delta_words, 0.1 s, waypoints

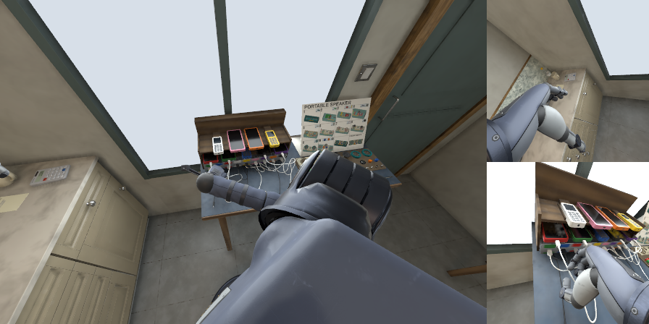R -154 673 461, -28 94 18, 42 -4 91, 8, tips 17 31 106, 18 63 108, 7 44 74, -10 40 66, -22 39 60. L -479 237 214, 0 100 0, 79 0 -61, 96, tips 15 12 123, 21 -106 124, 4 -106 125, -13 -107 122, -28 -104 102. Base. Head -53 50. Camera 757, 0 76 65, 100 0 0

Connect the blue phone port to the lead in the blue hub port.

R right 6 down 16 near 33 ccw 34 open 1t500499500i499500500m500500499r500500499l501500500 L right 1 B500500500 E502500
